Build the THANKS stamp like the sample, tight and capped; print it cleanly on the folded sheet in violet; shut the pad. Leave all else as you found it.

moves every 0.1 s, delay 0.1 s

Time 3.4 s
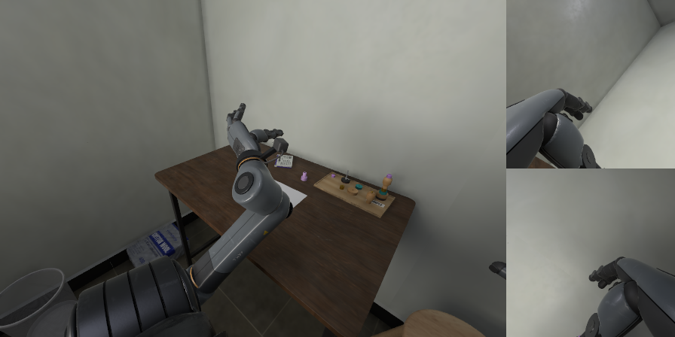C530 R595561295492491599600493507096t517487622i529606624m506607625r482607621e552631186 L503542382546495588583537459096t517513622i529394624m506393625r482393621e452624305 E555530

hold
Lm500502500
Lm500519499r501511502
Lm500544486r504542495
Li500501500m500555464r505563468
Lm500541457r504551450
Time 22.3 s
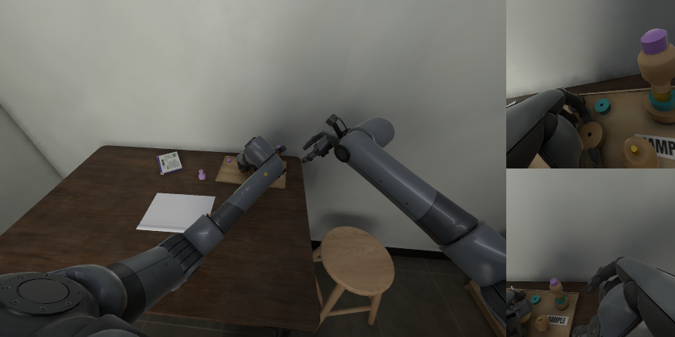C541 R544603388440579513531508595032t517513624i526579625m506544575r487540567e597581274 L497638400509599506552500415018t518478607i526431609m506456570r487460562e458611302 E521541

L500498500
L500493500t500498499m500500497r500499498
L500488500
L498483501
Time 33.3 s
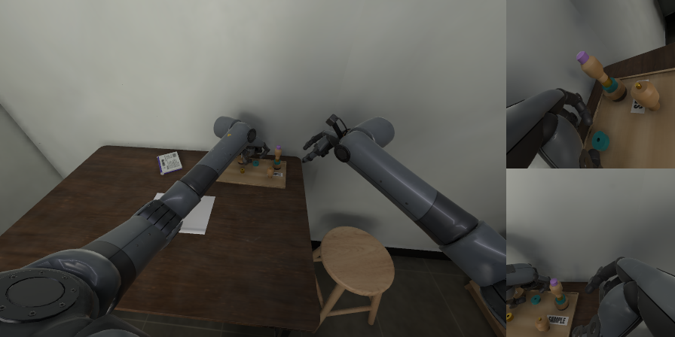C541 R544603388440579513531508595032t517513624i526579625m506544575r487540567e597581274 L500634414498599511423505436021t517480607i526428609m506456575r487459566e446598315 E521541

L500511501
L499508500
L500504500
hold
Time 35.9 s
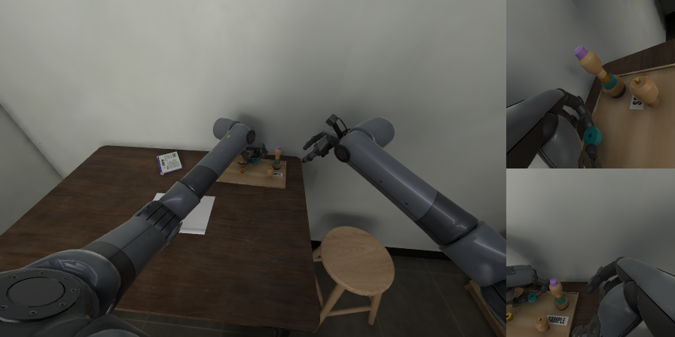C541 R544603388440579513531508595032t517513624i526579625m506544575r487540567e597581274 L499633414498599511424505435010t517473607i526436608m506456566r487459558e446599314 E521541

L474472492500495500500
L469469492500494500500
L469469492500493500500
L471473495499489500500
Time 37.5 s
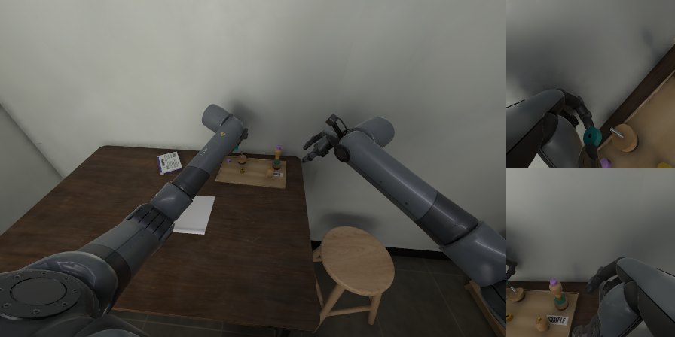C541 R544603388440579513531508595032t517513624i526579625m506544575r487540567e597581274 L479622419493599507474505404010t517472607i526436608m506456566r487459558e442600313 E521541

hold
hold
L502499499
L504499499
L505500498
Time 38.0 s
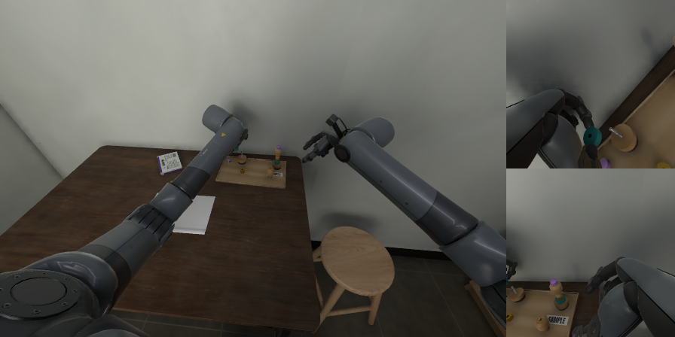C541 R544603388440579513531508595032t517513624i526579625m506544575r487540567e597581274 L480623419493599507474505404010t517472607i526436608m506456566r487459558e442600313 E521541

L505500498
L505500498
L505499499
L505499498
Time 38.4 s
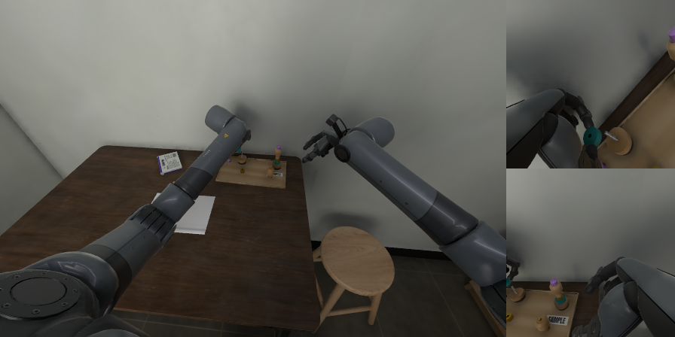C541 R544603388440579513531508595032t517513624i526579625m506544575r487540567e597581274 L482623418493599507474505404010t517472607i526436608m506456566r487459558e443600313 E521541

L505500498501500501500
L505500498
L505500498500500500500
L505500498
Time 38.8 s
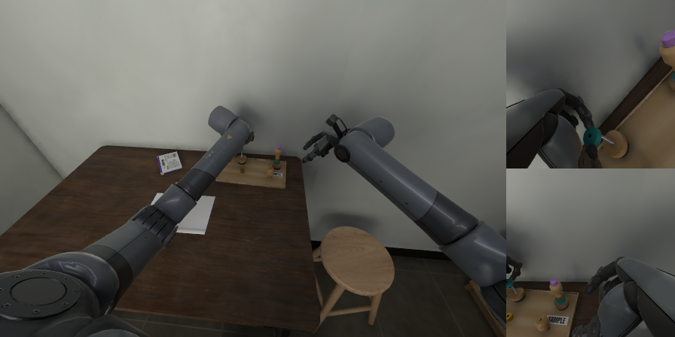C541 R544603388440579513531508595032t517513624i526579625m506544575r487540567e597581274 L484623418492599508474506404010t517472607i526436608m506456566r487459558e444601313 E521541

L505500498
hold
hold
L500501500
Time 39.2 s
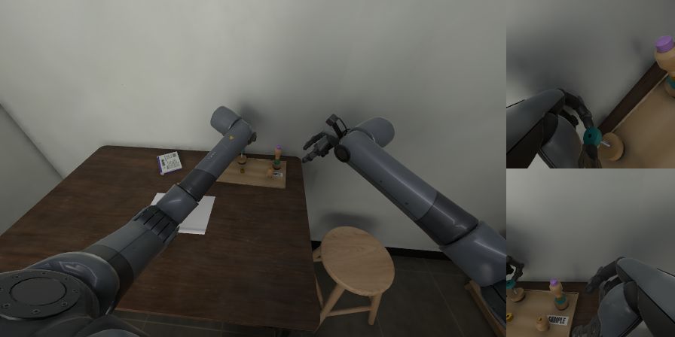C541 R544603388440579513531508595032t517513624i526579625m506544575r487540567e597581274 L486623417492599508474506404010t517472607i526436608m506456566r487459558e445601313 E521541

L500504500
L500506500
L500506500
L500505500
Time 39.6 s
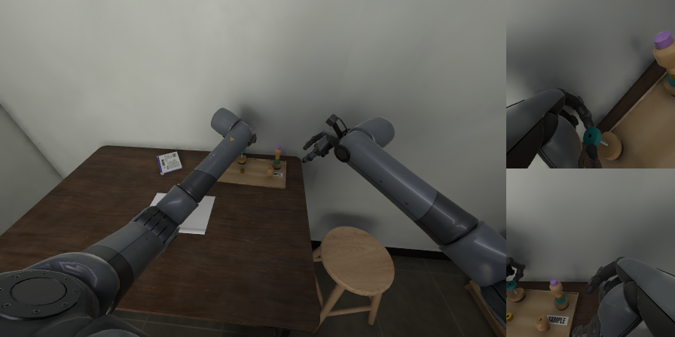C541 R544603388440579513531508595032t517513624i526579625m506544575r487540567e597581274 L486624417492599508474506404010t517472607i526436608m506456566r487459558e445601312 E521541

L500505500
L500506500
L500506500
L500505500
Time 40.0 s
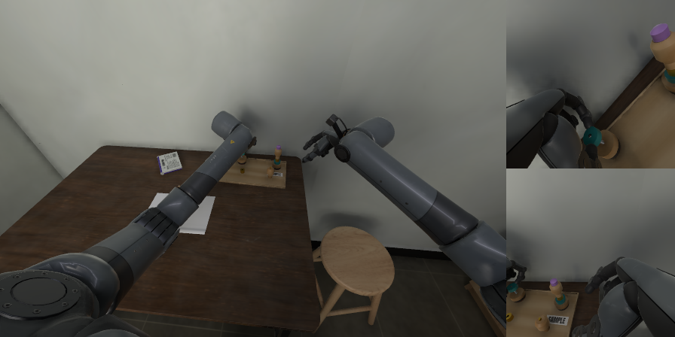C541 R544603388440579513531508595032t517513624i526579625m506544575r487540567e597581274 L486627417492599508474506404010t517472607i526436608m506456566r487459558e445602312 E521541

L500505500
L500505499
L500505499
L500505500
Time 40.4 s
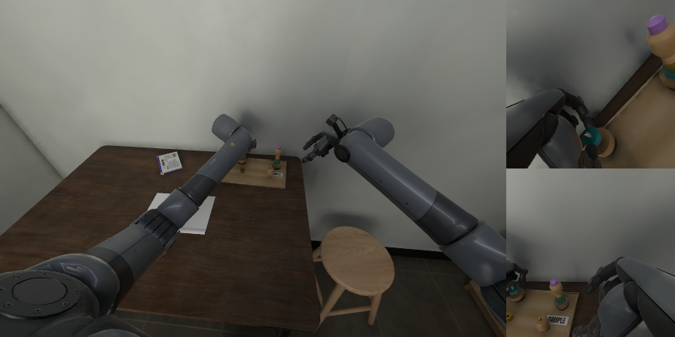C541 R544603388440579513531508595032t517513624i526579625m506544575r487540567e597581274 L486629417492599508474506404010t517472607i526436608m506456566r487459558e445602311 E521541

L500506500
L500506500
L500506500
hold
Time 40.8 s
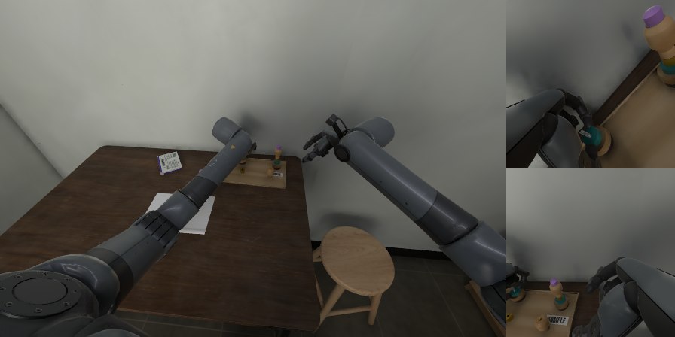C541 R544603388440579513531508595032t517513624i526579625m506544575r487540567e597581274 L486632417492599508474506404010t517472607i526436608m506456566r487459558e445603311 E521541

L500500500
hold
hold
hold
hold
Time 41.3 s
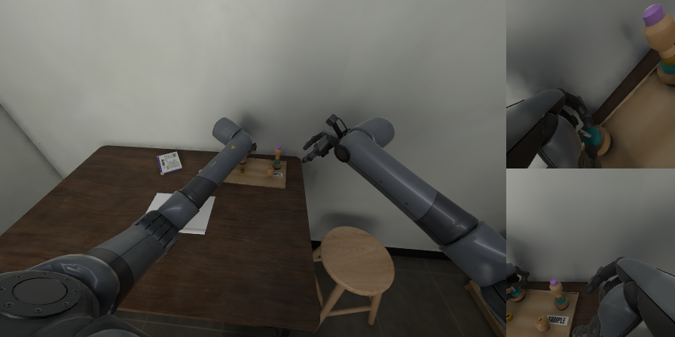C541 R544603388440579513531508595032t517513624i526579625m506544575r487540567e597581274 L486632417492599508474506404010t517472607i526436609m506456566r487459558e445603311 E521541

hold
Lt502498499i500504499r500499500
Lt501499500i500502500
Lt500501500i500500499r500501500
Li500499500r500501500
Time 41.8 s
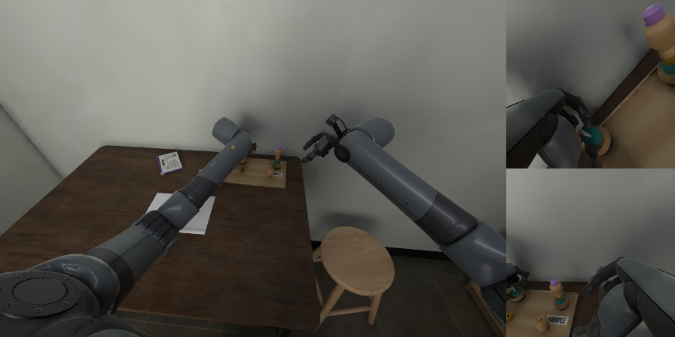C541 R544603388440579513531508595032t517513624i526579625m506544575r487540567e597581274 L486632417492599508474506404010t517472607i526436609m506456566r487458558e445603311 E521541

Lt499502500i500498500
Lt500503500i500498500
Lt500505501i501496500
Lt500506501i500495500m500500504r500501504
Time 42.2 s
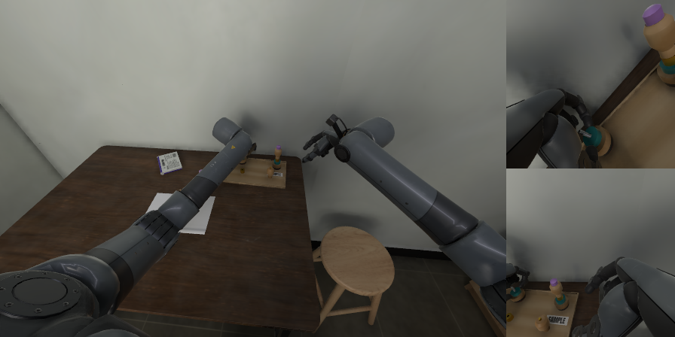C541 R544603388440579513531508595032t517513624i526579625m506544575r487540567e597581274 L486632417492599508474506404014t516475607i526433609m506456566r487459558e445603311 E521541

Lt501505500m500500506r500501506
Lm500500506
Lm500500505r500500504
Lt500499500r500500503
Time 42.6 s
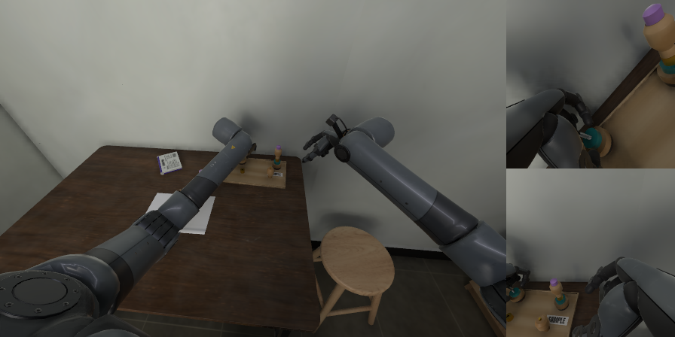C541 R544603388440579513531508595032t517513624i526579625m506544575r487540567e597581274 L486632417492599508474506404022t517481607i526429609m506456572r487460564e445603311 E521541

L500499499m500500502
L500492499
L500482498t500499500
L500474495500495497500
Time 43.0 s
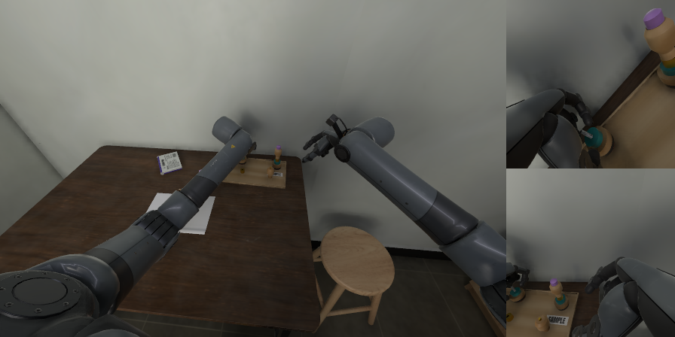C541 R544603388440579513531508595032t517513624i526579625m506544575r487540567e597581274 L486630417492599508474506404021t517479607i526429609m506456574r487460566e445603311 E521541

L499470492500488492500
L498475488500482488500
L497484486500479486500
L497493486500479485500
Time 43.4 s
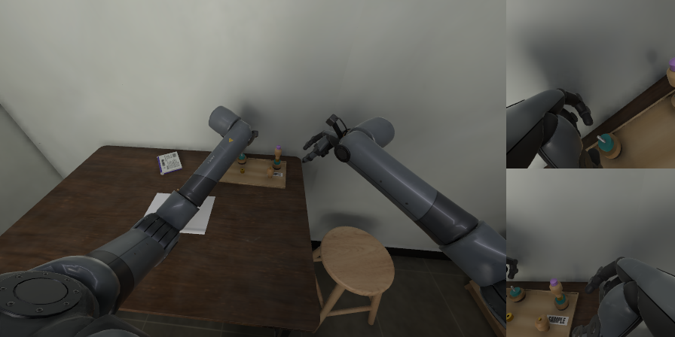C541 R544603388440579513531508595032t517513624i526579625m506544575r487540567e597581274 L486619413504600508494508401020t517479607i526429609m506456574r487460566e445604310 E521541

L497498487500479485500
L497502487500479486500
L497505487500479486500
L498507488500478486500
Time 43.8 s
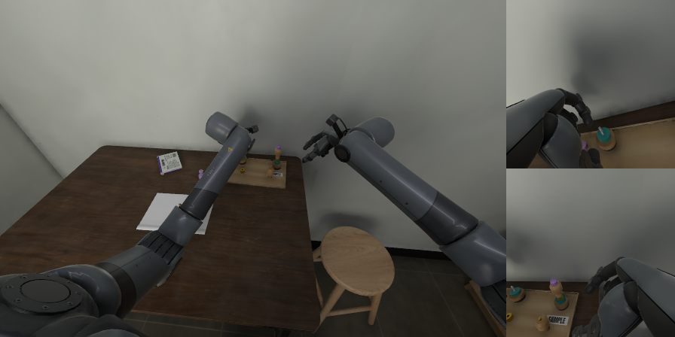C541 R544603388440579513531508595032t517513624i526579625m506544575r487540567e597581274 L485618407522597513527507404020t517479607i526429609m506456574r487460566e448611303 E521541

L498509489500478486500
L498517487500480486500e501513481
L498528485500482487500e492514478
L498529486500485490500e491511480
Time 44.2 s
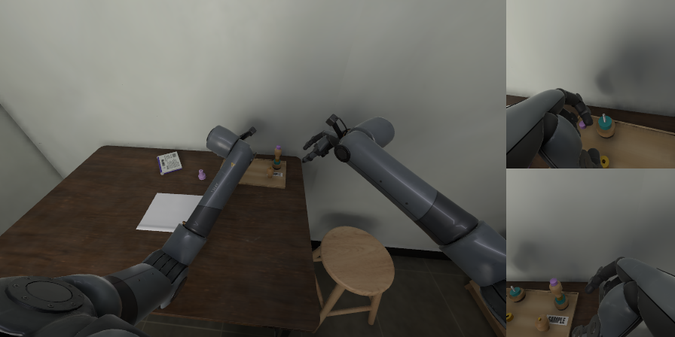C541 R544603388440579513531508595032t517513624i526579625m506544575r487540567e597581274 L485624402537590523556498417020t517479607i526429609m506456574r487460566e451617295 E521541

L500523491500489493500e491507487
L500514495500494496500e492503494
hold
L500501500
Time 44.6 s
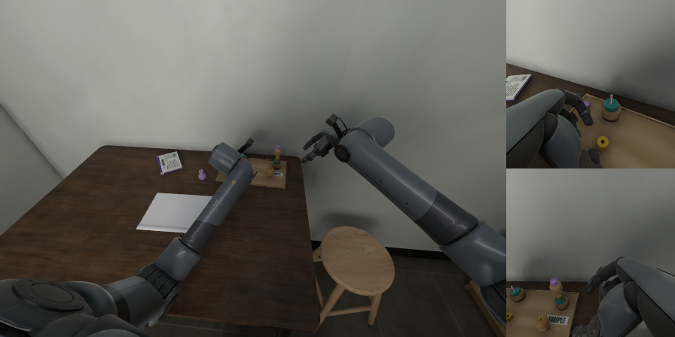C541 R544603388440579513531508595032t517513624i526579625m506544575r487540567e597581274 L485632399541587528567493426020t517479607i526429609m506456574r487460566e447620289 E521541

L500500500
Lt500499500i500501500
hold
Lt500497500i500504499m500500498r500500498
Li500502500m500500501r500500501
Li500502500m500500501r500499500
Lt500501500i500500501m500500501r500500501
Lt500501500i500499500
L502504502t500500501
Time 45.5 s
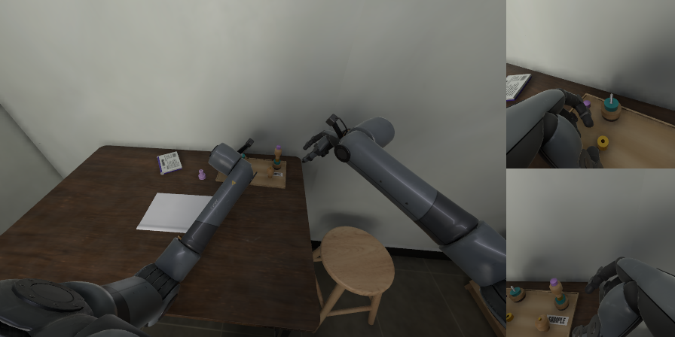C541 R544603388440579513531508595032t517513624i526579625m506544575r487540567e597581274 L485632399541587528566493426016t517476607i526432609m506456575r487460566e447620289 E521541

L505509504
L507512504t500499500
L507511504i500501500
L505509503
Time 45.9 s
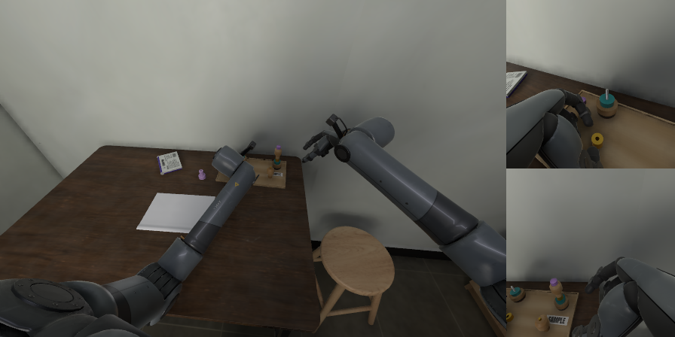C541 R544603388440579513531508595032t517513624i526579625m506544575r487540567e597581274 L487636401541587528566493426016t517476608i526431609m506456575r487460567e448620289 E521541

L504507502
hold
L501502500
hold
hold
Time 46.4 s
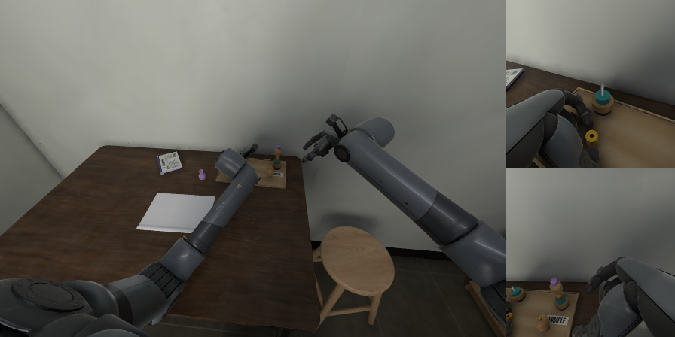C541 R544603388440579513531508595032t517513624i526579625m506544575r487540567e597581274 L488638402541587528566493426016t517476607i526432609m506456575r487460567e449620290 E521541

Lt500497500i500504500
Lt500496500i500505500
Lt500496500i500505500
Lt500497500i500505500
Li500505500
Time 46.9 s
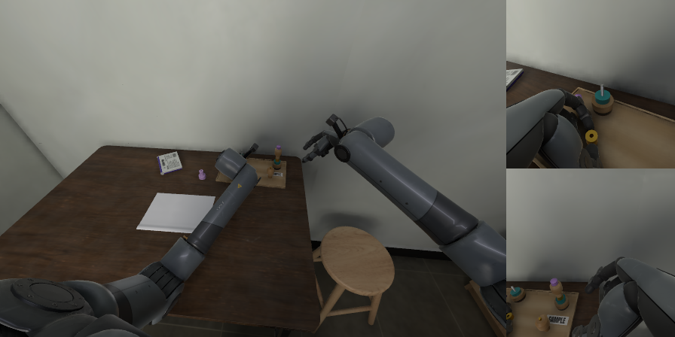C541 R544603388440579513531508595032t517513624i526579625m506544575r487540567e597581274 L488638402541587528566493426009t518472607i525437609m506456575r487460567e449620290 E521541

Lt500498500i500505500
Lt499497500i499505500
Lt499501500i500501500
Lt500499499i500502498m500500499r500500499
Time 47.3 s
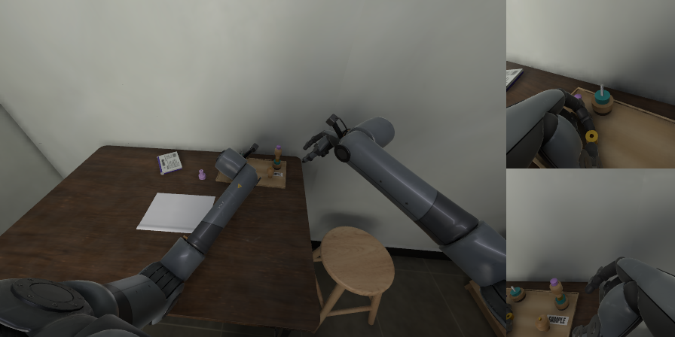C541 R544603388440579513531508595032t517513624i526579625m506544575r487540567e597581274 L488638402541587528566493426005t518470607i525442609m506456575r487460567e449620290 E521541

Lt501498499i500502498m500500497r500500497
Lt501496499i500504498
L500502500m500500497r500500497
Lm500500497r500500497
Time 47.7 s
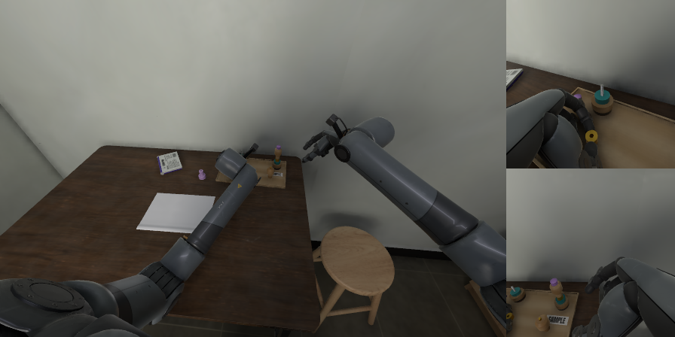C541 R544603388440579513531508595032t517513624i526579625m506544575r487540567e597581274 L488638402541587528566493426005t518470607i525442608m506456572r487460564e449620290 E521541

Lm500500497r500500497
Lt500497500m500500497r500500497
L500500500
L500496500m500500497r500499498
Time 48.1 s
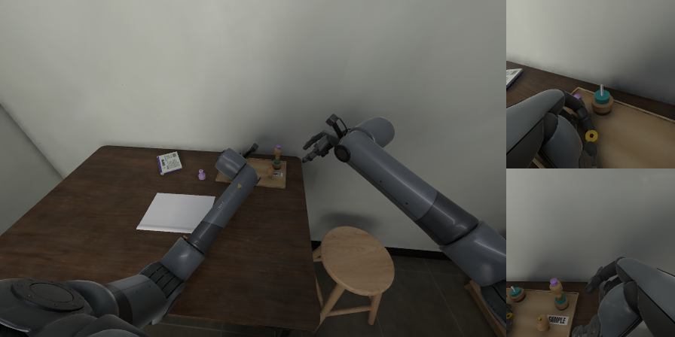C541 R544603388440579513531508595032t517513624i526579625m506544575r487540567e597581274 L488638402541587528566493426004t518470607i525442609m506456568r487460560e449620290 E521541

L499491501
L499485502t501498499i500502499r500499499
L498481505500499500500m500500501r500499501
L496478510500497500500m500500502r500500501
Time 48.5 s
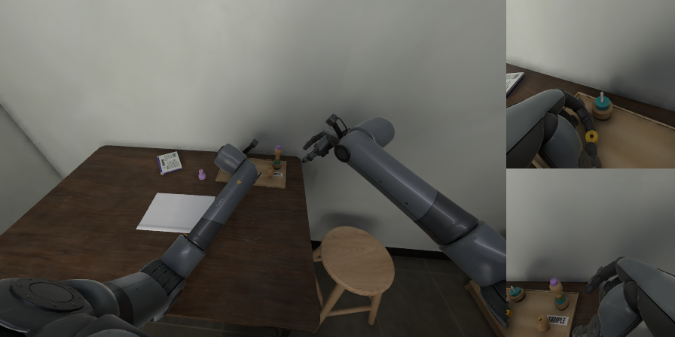C541 R544603388440579513531508595032t517513624i526579625m506544575r487540567e597581274 L488634402541587528567493426005t517470607i525442609m506456566r487459559e450619291 E521541

L494477515500496500500r500500502
L493480518500496500500
L492484518500496500500
L493489515501496501500
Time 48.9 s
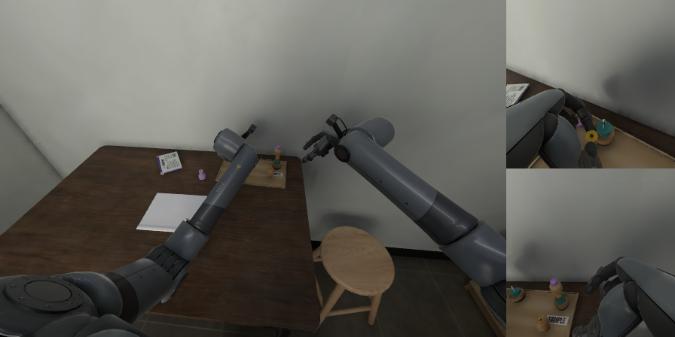C541 R544603388440579513531508595032t517513624i526579625m506544575r487540567e597581274 L485625409540587530571492429005t517470607i525442609m506456568r487458561e452615297 E521541

L495494511501497501500
L498497506
L499499502
hold
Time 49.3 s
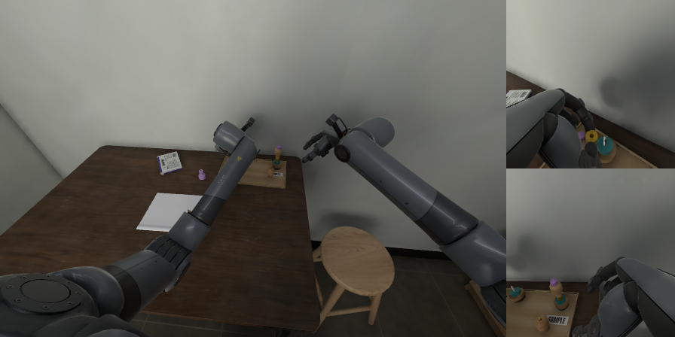C541 R544603388440579513531508595032t517513624i526579625m506544575r487540567e597581274 L483623413538587532573494432005t517470607i525442609m506456568r487458561e452612301 E521541

hold
L501500500
L502500502
L504500503
L504500504
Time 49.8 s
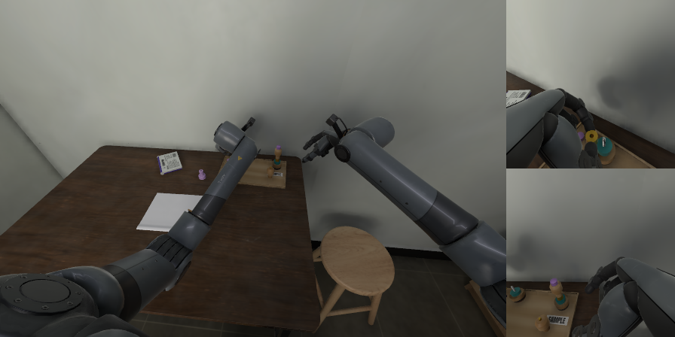C541 R544603388440579513531508595032t517513624i526579625m506544575r487540567e597581274 L484623414538587532573494432005t517470607i525442609m506456568r487458561e453612302 E521541

L504500504
L504500504499500499500
L504499504
L504499504
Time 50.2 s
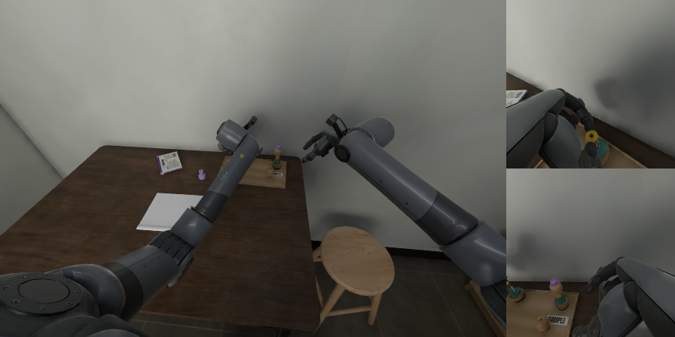C541 R544603388440579513531508595032t517513624i526579625m506544575r487540567e597581274 L486623415539587532573492432005t517470607i525442609m506456568r487458561e454611303 E521541

L503500503
L502500502
hold
L500502500
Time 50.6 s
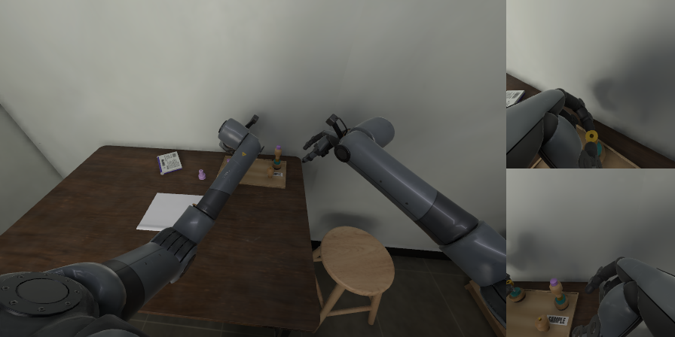C541 R544603388440579513531508595032t517513624i526579625m506544575r487540567e597581274 L487623417539587532573492432005t517470607i525442609m506456568r487458561e455610304 E521541

L500504500e496500500
L500505500
L499505500
L500505499
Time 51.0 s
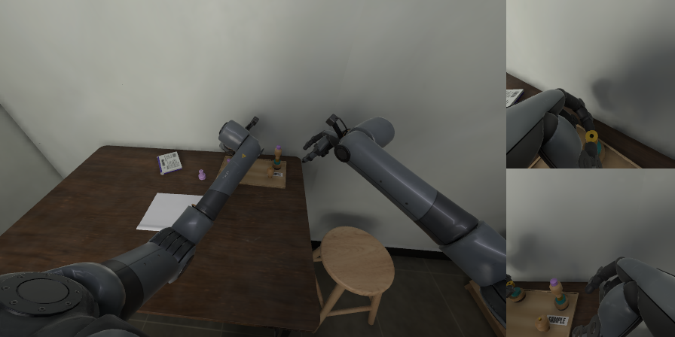C541 R544603388440579513531508595032t517513624i526579625m506544575r487540567e597581274 L487625417538587532573493432005t517470607i525442609m506456568r487458561e454610304 E521541

L500505499
L500504500
L500504500
L500505500
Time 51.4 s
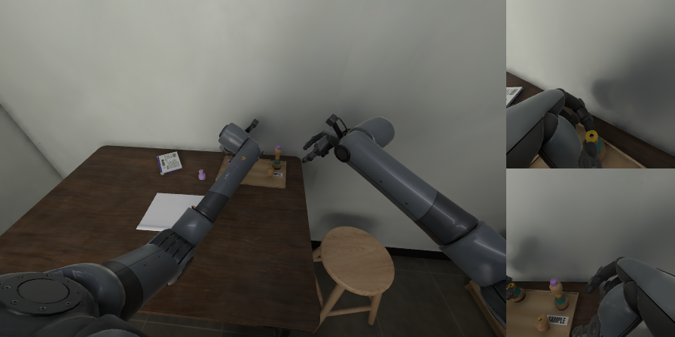C541 R544603388440579513531508595032t517513624i526579625m506544575r487540567e597581274 L487627417539587532573492432005t517470607i525442609m506456568r487458561e454610304 E521541

L500505500
L500505500
L500505500
L500505499
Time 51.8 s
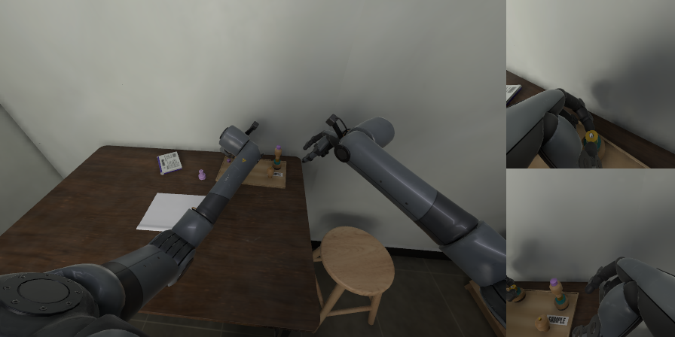C541 R544603388440579513531508595032t517513624i526579625m506544575r487540567e597581274 L487629417538587532573492432005t517470607i525442609m506456568r487458561e454611303 E521541

L500503499
L500500500
hold
hold
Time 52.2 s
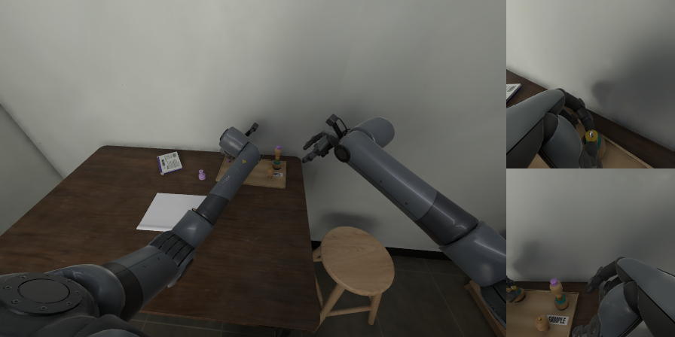C541 R544603388440579513531508595032t517513624i526579625m506544575r487540567e597581274 L487629417539587532573492432005t518470607i525442609m506456568r487458561e454611303 E521541

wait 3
Lt500499500m500500501
Li500501500
Lt500501500i500499500m500500499
Lm500500499
Lt500502500i500498500
Lt500503500i500498500
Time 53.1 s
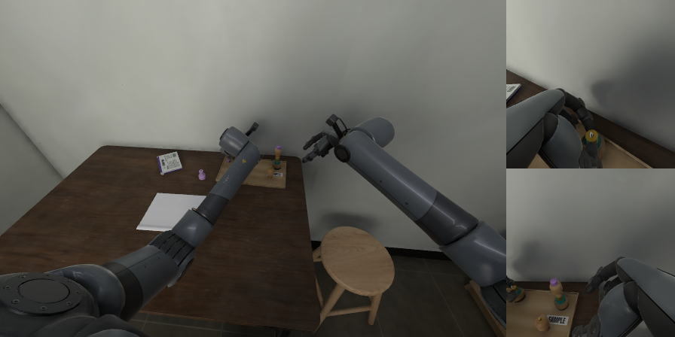C541 R544603388440579513531508595032t517513624i526579625m506544575r487540567e597581274 L487629417539587532573492432006t518471607i525441609m506456568r487458561e454611303 E521541

Lt500505500i500496500
Lt500505501i501494500m500500503r500501503
Lt500502501m500500505r500501504
Lt499499501m500500506r500501504
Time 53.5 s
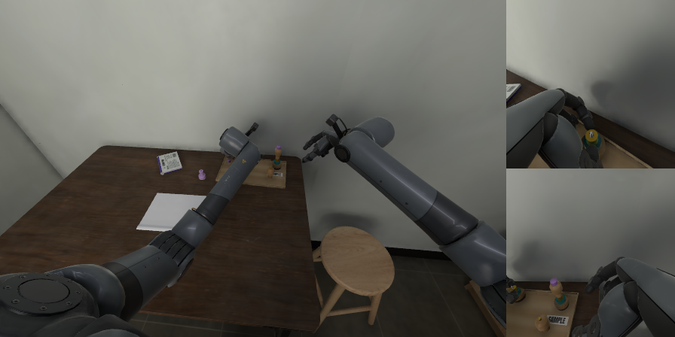C541 R544603388440579513531508595032t517513624i526579625m506544575r487540567e597581274 L487630417539587532573492432013t518475607i525436609m506456568r487459562e454611303 E521541

Lt500498500r500500503
Lr500500502
Lm500500501
L498493498
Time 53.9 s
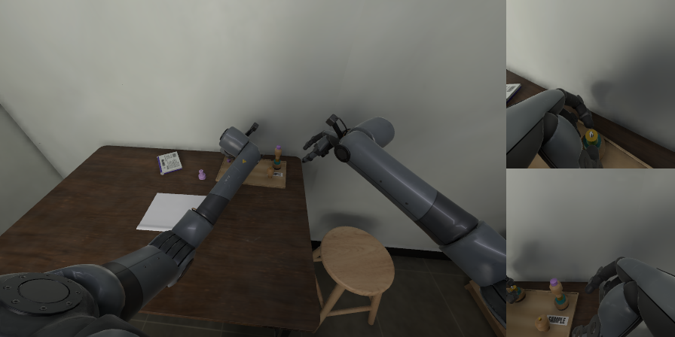C541 R544603388440579513531508595032t517513624i526579625m506544575r487540567e597581274 L487630417539587532573492432013t517475608i526434609m506456574r487460566e454611303 E521541

L495485496
L493477495
L493470494
L495471495
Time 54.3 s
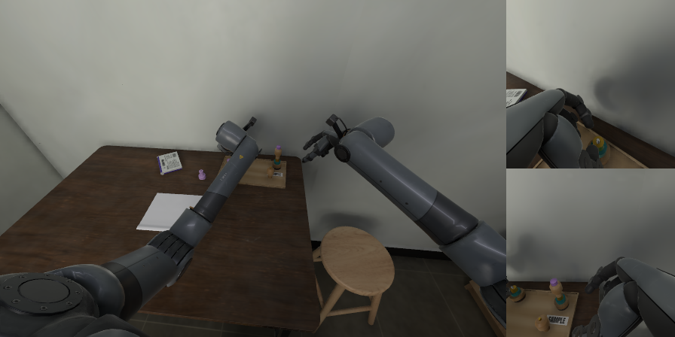C541 R544603388440579513531508595032t517513624i526579625m506544575r487540567e597581274 L485622415539587532573493432013t518474607i526434609m506456574r487460566e453611303 E521541

L496478497
L498488498
L499495499
hold
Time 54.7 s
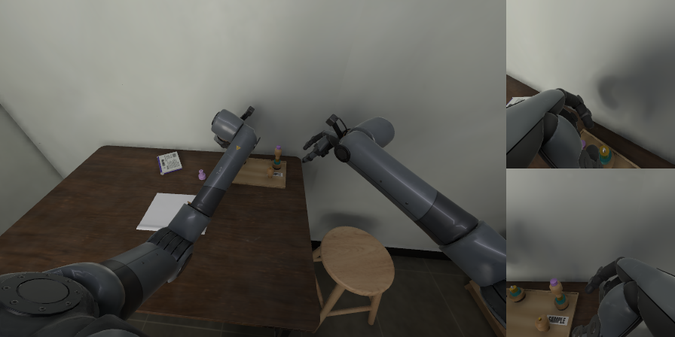C541 R544603388440579513531508595032t517513624i526579625m506544575r487540567e597581274 L483614414539587532573492432013t518474607i526434609m506456574r487460566e453610305 E521541

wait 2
Lt500501502i500498503
Lt499508510i501488512
Lt499523516i502474516
Lt500531512i503471511
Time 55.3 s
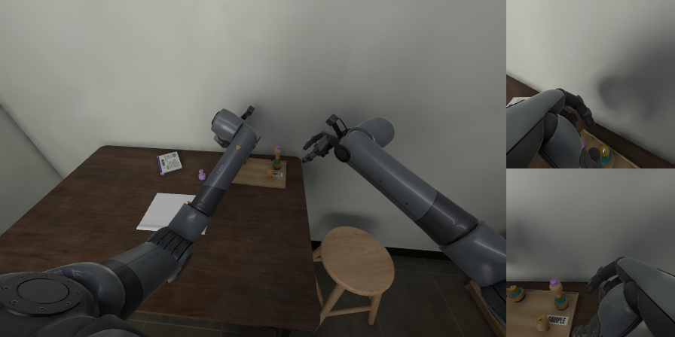C541 R544603388440579513531508595032t517513624i526579625m506544575r487540567e597581274 L483614414539587532573492432022t517479614i526425618m506456575r487460566e453609305 E521541

Lt500529504i502478503
Li501487498
Lt500508498
hold
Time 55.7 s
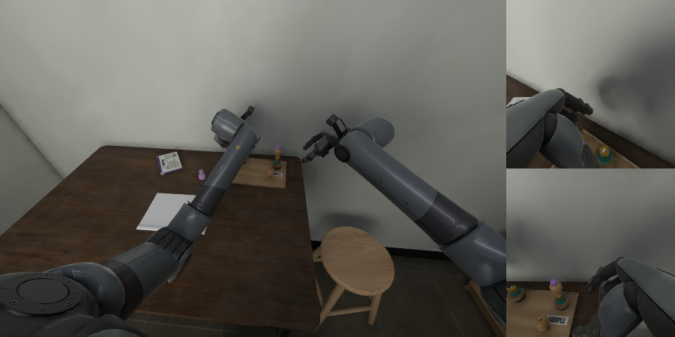C541 R544603388440579513531508595032t517513624i526579625m506544575r487540567e597581274 L483614414539587532573492432068t516511622i529397624m506456575r487460566e453609305 E521541

hold
hold
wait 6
L504500497499502502500t500487502i499505501
L509499495498504504500t500482502i499511501
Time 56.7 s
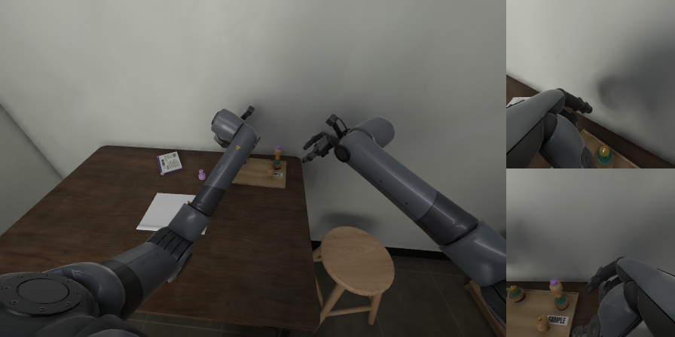C541 R544603388440579513531508595032t517513624i526579625m506544575r487540567e597581274 L483614414539587532573492432071t517513622i529395624m506456574r487460566e453609305 E521541

L514498492498506506500t500483502i499512501
L517499490497507507500t500487500i499512500
L521500488496508509500t500487500i499512500
L523501486495509510500t500493500i499511500
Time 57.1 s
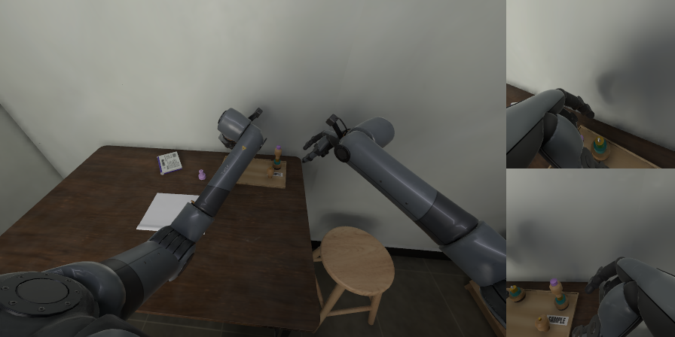C541 R544603388440579513531508595032t517513624i526579625m506544575r487540567e597581274 L488614411534591526568496426045t517494624i528409625m506456575r487460566e454609305 E521541

L524502486495509510500t500494500i499512500
L524502486495510510500i499505500
L524504486495510510500t500499500i499505500e506495505
L523506486495510510500t500499500
